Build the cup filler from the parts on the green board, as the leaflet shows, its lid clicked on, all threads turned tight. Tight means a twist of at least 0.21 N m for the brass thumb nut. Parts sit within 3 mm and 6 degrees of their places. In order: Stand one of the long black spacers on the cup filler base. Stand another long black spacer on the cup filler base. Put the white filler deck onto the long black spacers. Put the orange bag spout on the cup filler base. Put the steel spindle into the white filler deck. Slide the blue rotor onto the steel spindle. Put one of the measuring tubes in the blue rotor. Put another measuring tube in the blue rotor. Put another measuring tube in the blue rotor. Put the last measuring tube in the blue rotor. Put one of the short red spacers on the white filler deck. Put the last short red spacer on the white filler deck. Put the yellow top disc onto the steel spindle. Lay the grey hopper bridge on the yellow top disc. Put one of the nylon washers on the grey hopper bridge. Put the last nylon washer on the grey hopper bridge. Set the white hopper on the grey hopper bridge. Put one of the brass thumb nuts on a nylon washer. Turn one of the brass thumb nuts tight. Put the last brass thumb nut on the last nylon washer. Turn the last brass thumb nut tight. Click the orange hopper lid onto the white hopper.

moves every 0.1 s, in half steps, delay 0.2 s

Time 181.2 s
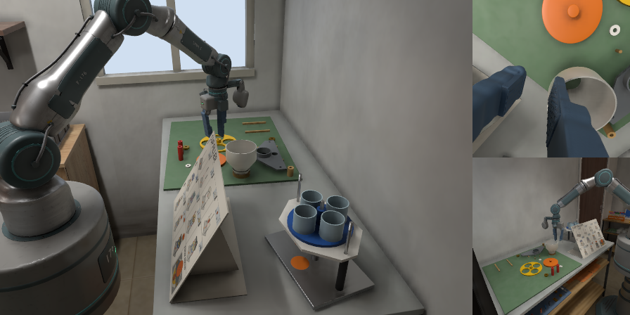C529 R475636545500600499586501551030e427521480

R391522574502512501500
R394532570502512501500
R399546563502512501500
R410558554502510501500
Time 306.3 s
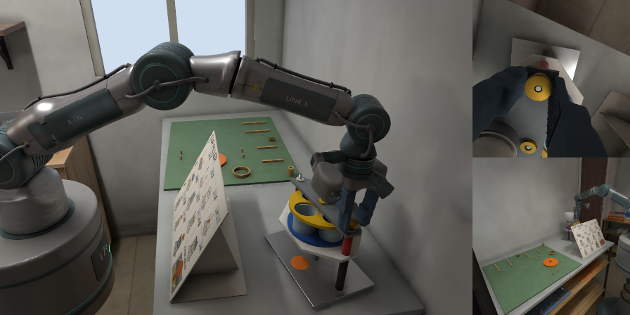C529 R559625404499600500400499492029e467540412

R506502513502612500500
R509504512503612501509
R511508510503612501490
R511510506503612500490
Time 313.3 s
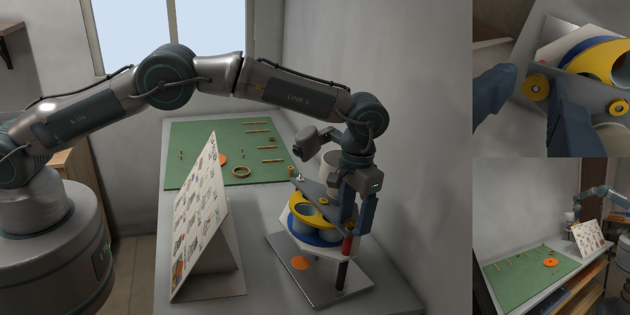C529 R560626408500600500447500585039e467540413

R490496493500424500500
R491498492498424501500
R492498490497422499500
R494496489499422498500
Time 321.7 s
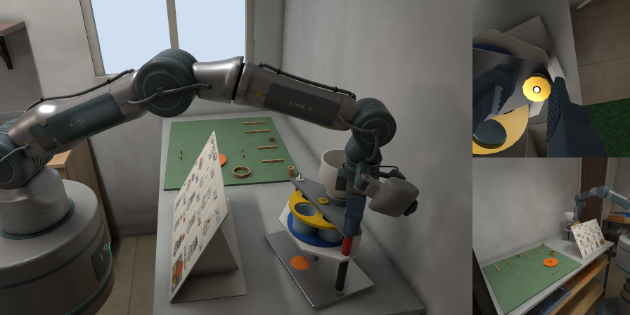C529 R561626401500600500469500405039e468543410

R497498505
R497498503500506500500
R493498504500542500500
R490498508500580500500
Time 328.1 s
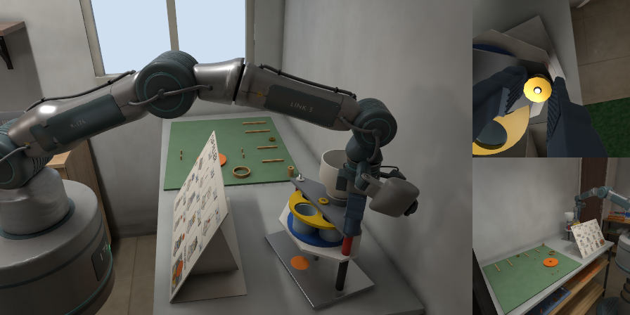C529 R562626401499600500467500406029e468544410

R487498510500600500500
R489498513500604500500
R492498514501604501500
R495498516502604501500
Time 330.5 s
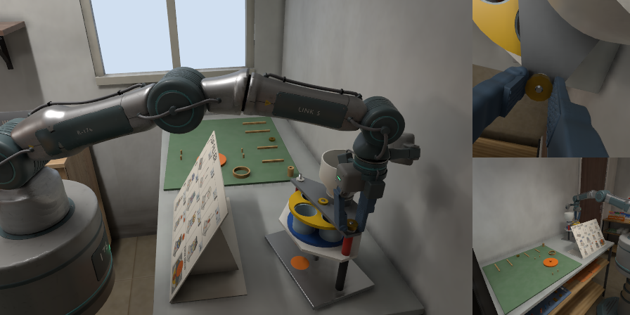C529 R566627404499600501600501496027e472552411

R498496502
hold
hold
R494496503500492500500
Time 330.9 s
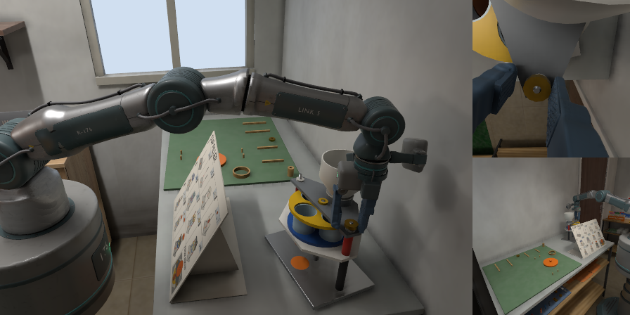C529 R566627404500600500599500486039e472552411

R499498508500454500500
R502498514500414500500
R496498516500392500500
R489498516500388500500
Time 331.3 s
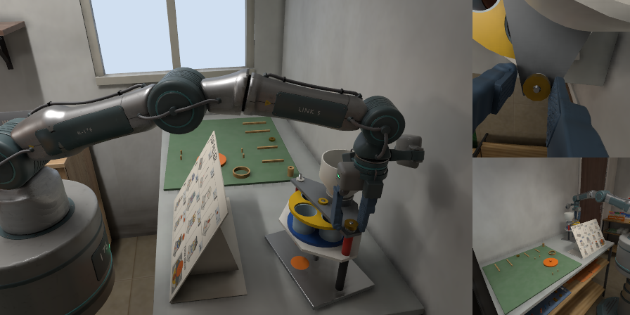C529 R567627405500600500598500518039e472553412

R485496515500388500500
R483496515500388500500
R481496510500388500500
R481496507500388500500
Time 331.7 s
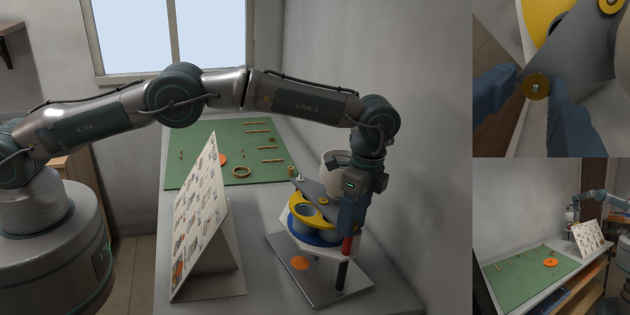C529 R565627408500600500554500584039e470548413

R478496504500388500500
R478498501498388500500
R480498495498388502500
R483496494499388502500
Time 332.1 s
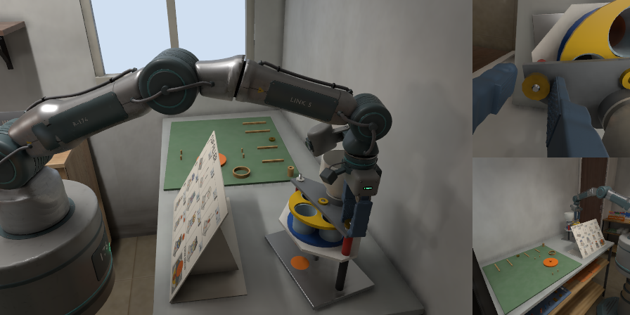C529 R562627409500600501475500597039e468542414

R483498489499388502500
R484498488500388500500
R489496486500388500500
R494496485499388498500
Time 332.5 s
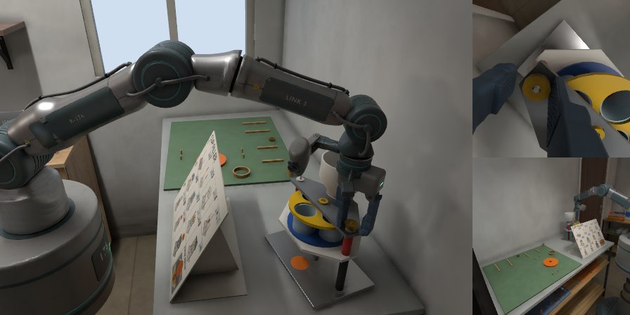C529 R559627406500600501412499547039e466539412

R498498484498388499500
R499498484498388500500
R502496486498388500500
R506496487498388499500
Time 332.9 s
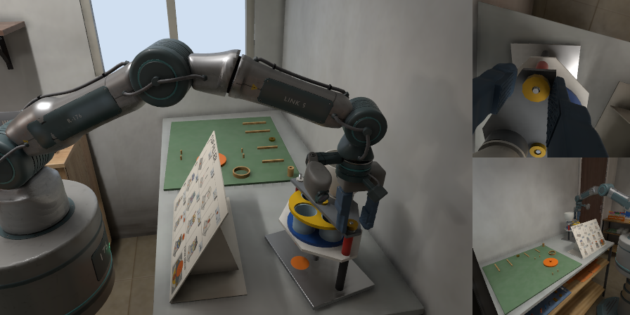C529 R559627403499600501405500467039e466539411

R510496492498388499500
R510498495500396500500
R506498498500434500500
R500498500499474498500
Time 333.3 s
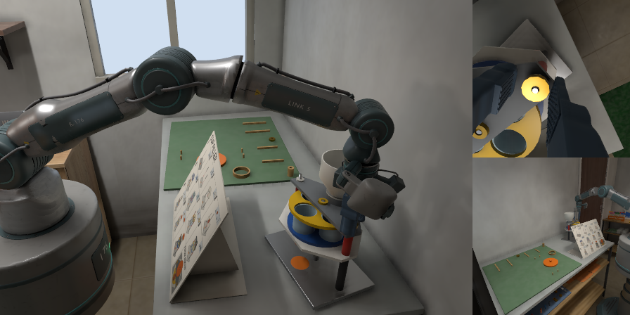C529 R561627401499600500458500409039e468543410

hold
hold
R497496505500502500485
R498496507
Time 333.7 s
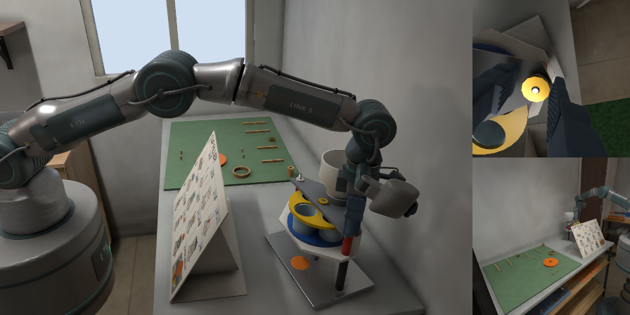C529 R561627400500600500469500405039e468543410

hold
R497498503500508500500
R494498506500542500500
R488498508501580497500
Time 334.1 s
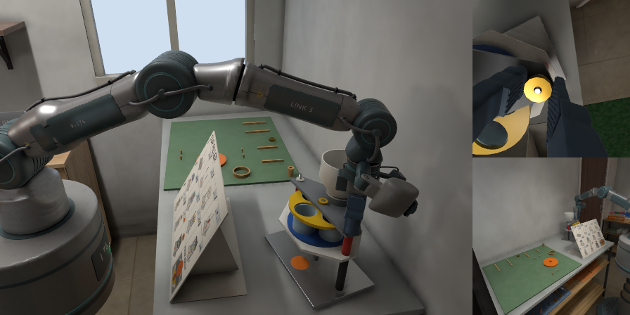C529 R562627401499600500466500406029e468544410

R487498510501600497495
R489498512500604500500
R491498513501602501500
R493498515502602501500
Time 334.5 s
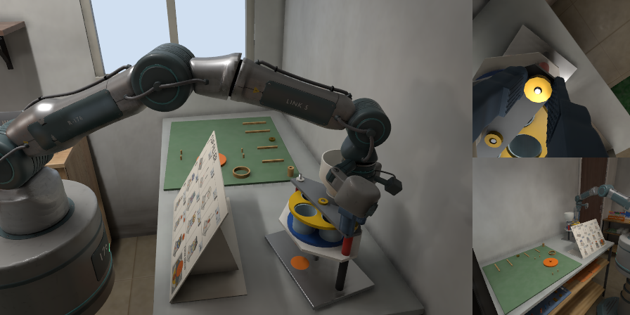C529 R560627402500600500416500446028e467540411

R497498514502602501500
R499498514502602500500
R502498514502602500500
R505498513502604500500
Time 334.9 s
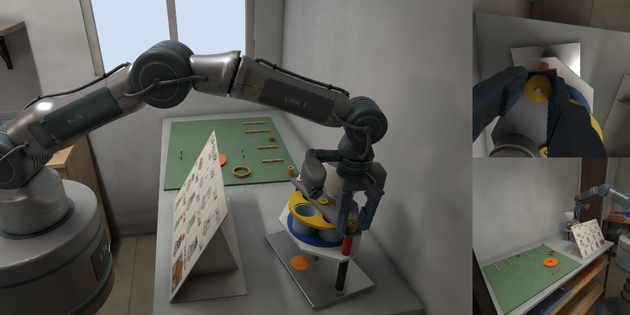C529 R559627405500600500402500518028e466540412

R507498512502604499500
R508498509500602500500
R510498507500602500500
R511498506501602498500
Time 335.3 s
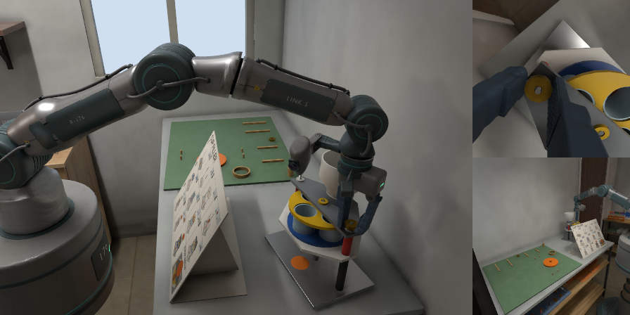C529 R560627407499600500441499580028e468542413

R510498503501602498500
R510498501501602498500
R510498497500602498500
R509498495500604498500
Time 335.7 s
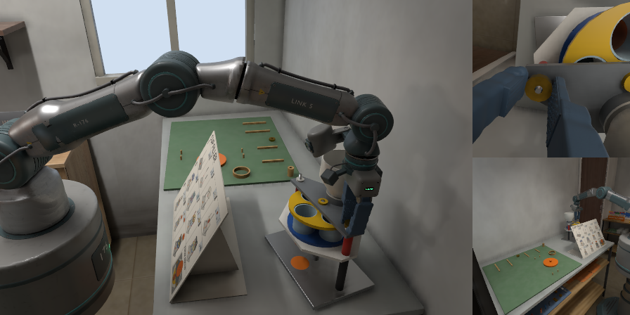C529 R563627408499600500511500599028e469546413

R506498494499604498500
R505498493500602500500
R504498492502602499500
R502498491500602497500
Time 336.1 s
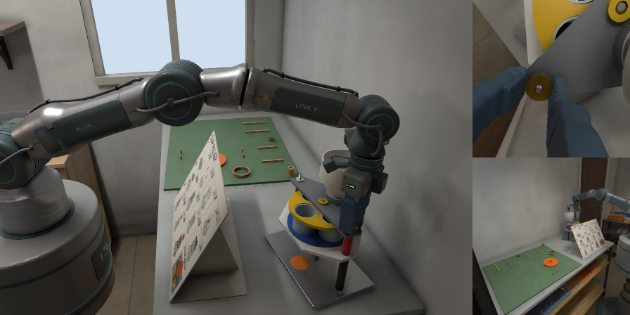C529 R565627407499600500576501564027e471550412

R500498491499602497500
R499498491498596499512
R499498496500562500500
R498498498
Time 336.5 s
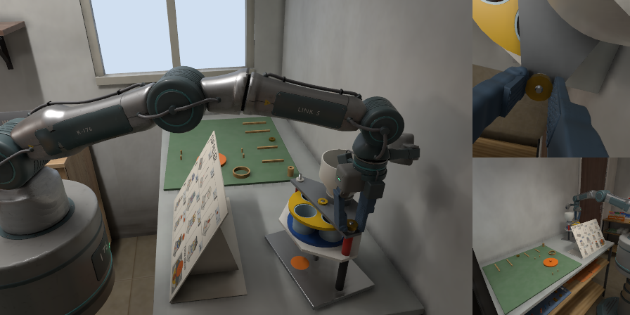C529 R566627404499600501600501497029e472552411

hold
R494496503498492498500
R497496509498452498500
R500496516500408498500
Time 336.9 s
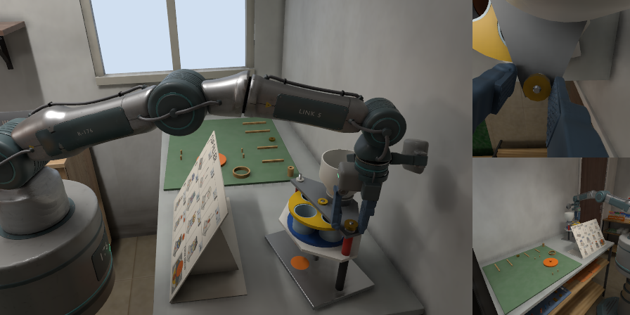C529 R566627404499600501599501488039e472552411

R498498518500386500500
R490498516500382500500
R484496515500382500500
R480494513500382500500
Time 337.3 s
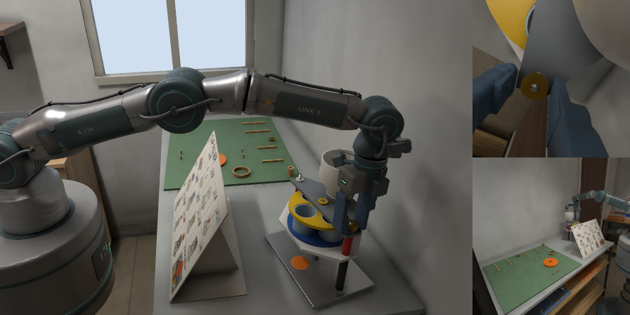C529 R567627407500600500581500559039e472551413

R478496511500382500500
R479498507500382500500
R478498502498382501500
R480496497498382502500
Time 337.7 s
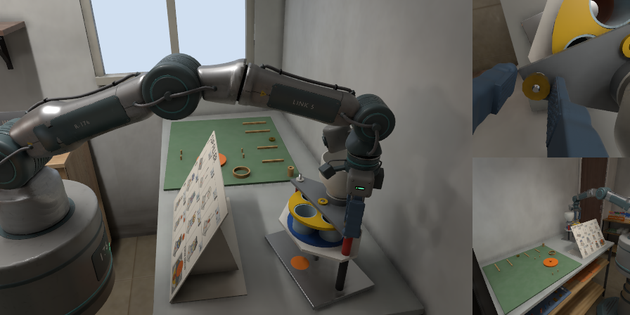C529 R563627409500600501508499600039e469544413

R480496495500382502500
R482496491500382500500
R484498487500382500500
R487498487497382500500
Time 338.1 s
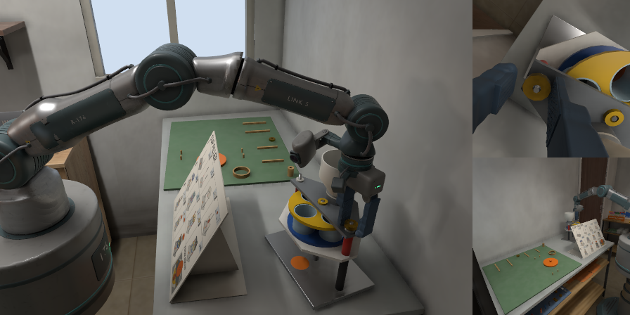C529 R560627407500600501429499570039e467540413

R492498484497382499500
R495496485498382501500
R500496484500384500500
R505498486500390500500
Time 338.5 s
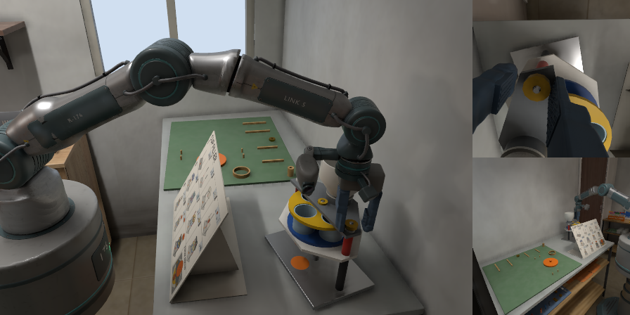C529 R558627404499600501400500491039e466539411

R502496492498430499500
R498498499498474499500
hold
hold
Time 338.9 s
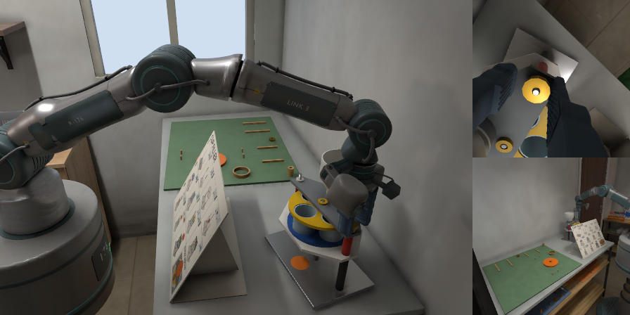C529 R560627402499600501418500442039e467540410

R498496503500500500461
R499496504
hold
R498498503500508500500
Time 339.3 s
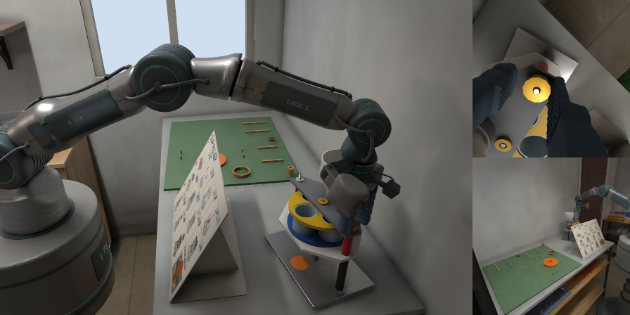C529 R560627402499600501418500442029e467541410

R497498508500548497500
R494498513500590497500
R496498516500612500500
R499498516502616501500
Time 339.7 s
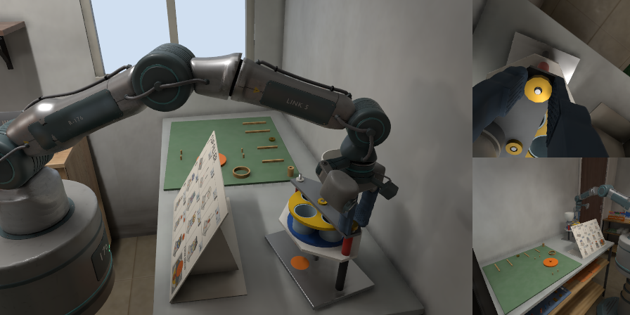C529 R559627403500600500404500472028e467540411

R503498516502614500500
R504498516502614498500
R507498513501616497500
R509498511502616499500
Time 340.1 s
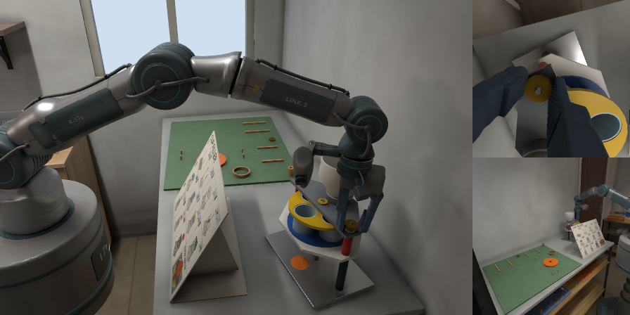C529 R559627406499600500415499553028e467540413

R511498509501614499500
R513498506501614498500
R513498501501616498500
R513498498500616498500
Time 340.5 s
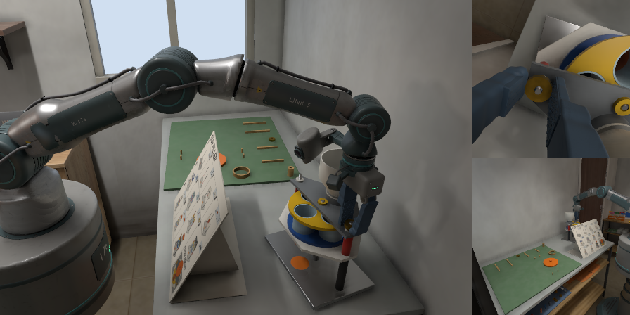C529 R562627408499600500483500598028e469544413

R512498495500614498500
R509498494499610498500
R504498496502584499500
R500498497500554500500
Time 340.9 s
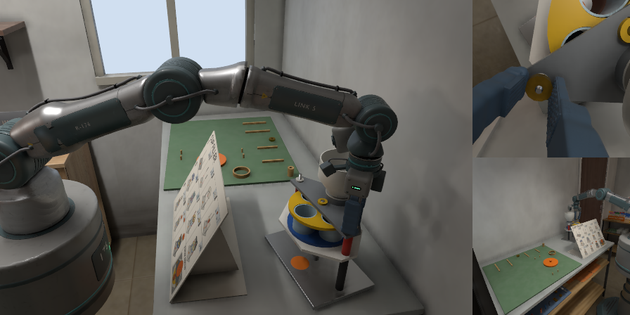C529 R565627407499600500561500579027e471549413

R500498497499538499500
R500498497498536499500
R500498497500536500500
R499498497500536500500
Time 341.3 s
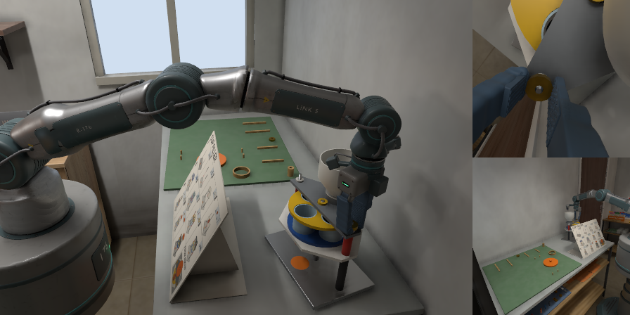C529 R566627406499600501584500553027e471550412

R499498497498536499500
R499498497498536499500
R495498502500498500500
hold
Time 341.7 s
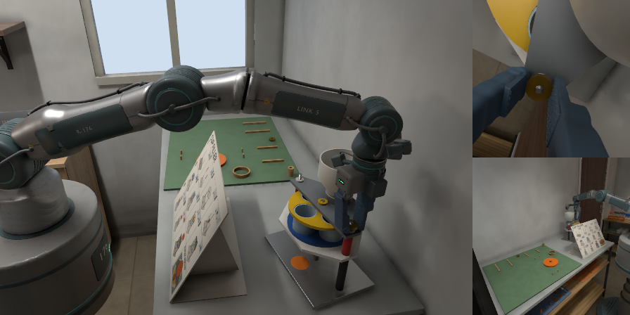C529 R566627405499600500595501531027e472552412

hold
hold
hold
R497496503500506500500
R497496503500512500500
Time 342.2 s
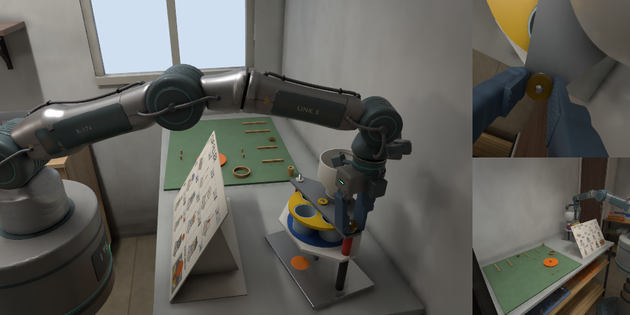C529 R566627405500600501593500536027e471551412

hold
hold
hold
R497496503500504500512
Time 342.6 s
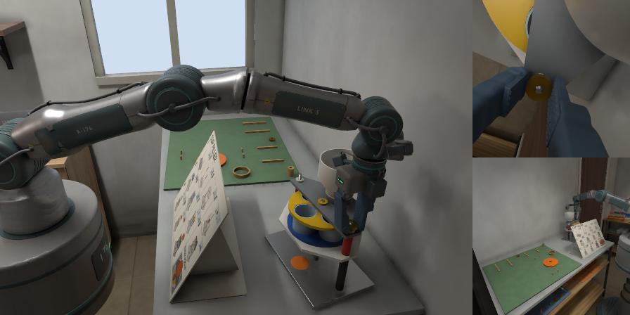C529 R566627405499600501595500532027e471551412

hold
hold
hold
hold
hold
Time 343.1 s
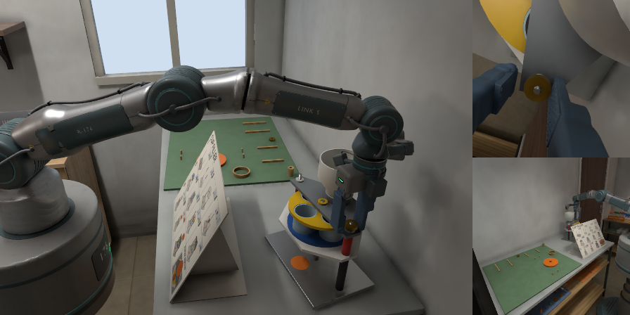C529 R566627406499600501595501531039e472551412

hold
hold
R494498500
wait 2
R497496501
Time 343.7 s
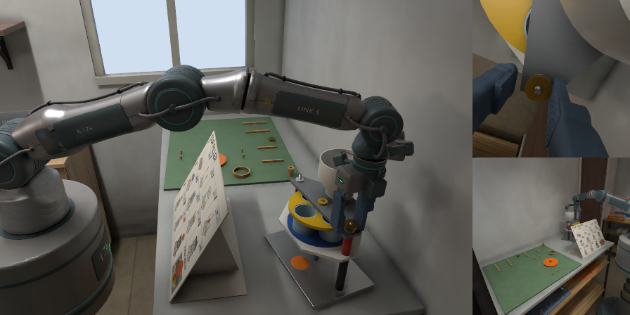C529 R566627406499600501595500531039e471551412

R501492503
R501472504
R494450506500498500500
R467432513498490499500
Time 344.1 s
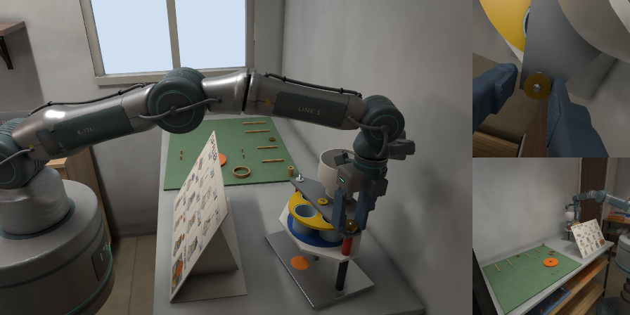C529 R567625406499600501595501531039e472553412

R439428518498482499500
R414424534498472499500
R398428550496460499500
R408430574496446498500
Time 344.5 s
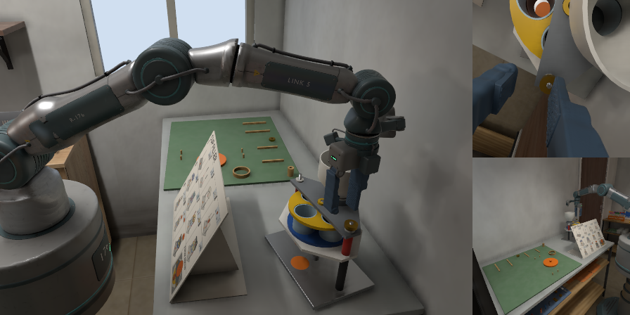C529 R556611409500600500591500542039e462531414

R439430594497432498500
R478440593496436499500
R509458573497454500500
R520476543500474500500
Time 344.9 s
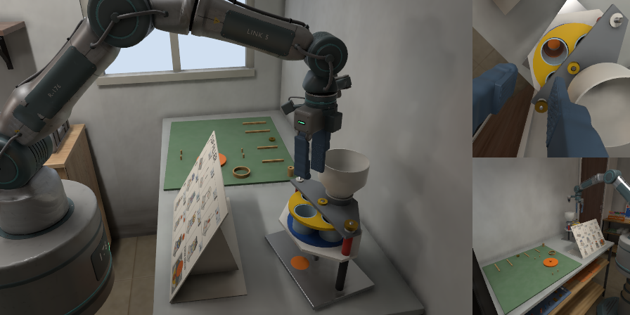C529 R543597427503600497564500577039e448513423

hold
R498496501
R494496499500500500500
hold
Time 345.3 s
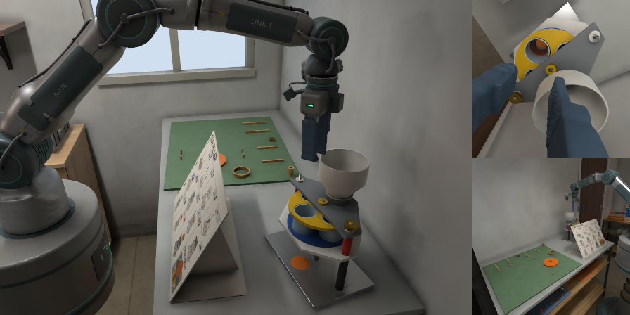C529 R546594432504600497555500584039e449515425

hold
hold
hold
R500498500
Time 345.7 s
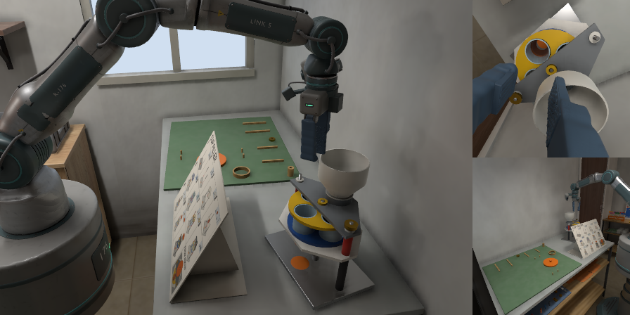C529 R546594432503600497555501584039e449515425

hold
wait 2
R497496499
B500505500
B500515500
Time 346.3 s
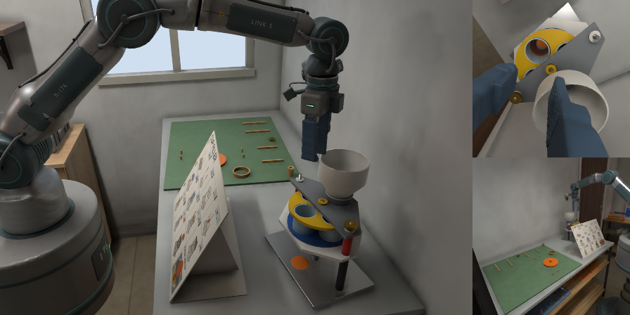C529 R546594432503600497555501584039e450516425

B501526500
B501536500
B502545500
B502553500
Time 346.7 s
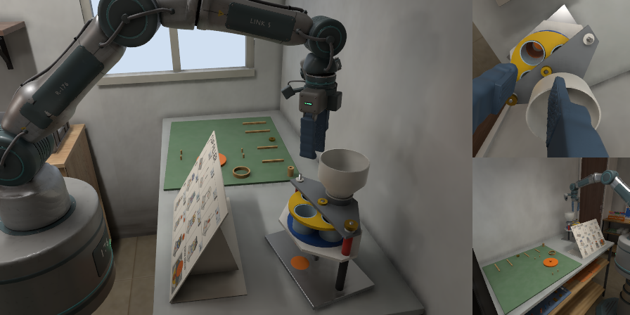C529 R545594439503600497555500584039e448516435

B502559500
B502564500
B502568500
B502570500
